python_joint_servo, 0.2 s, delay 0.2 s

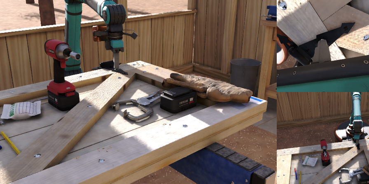R joints 10 17 84 0 78 101, 816 -135 902, 0 0 -100, 93 -36 0, 0. Camera 1966 -897 1292, -74 57 -35, 61 79 -2
arm.servo_j([0.177, 0.298, 1.474, 0.001, 1.367, 1.764])
arm.gripper.move(0.000)

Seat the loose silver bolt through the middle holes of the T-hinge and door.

arm.servo_j([0.172, 0.299, 1.481, -0.005, 1.355, 1.761])
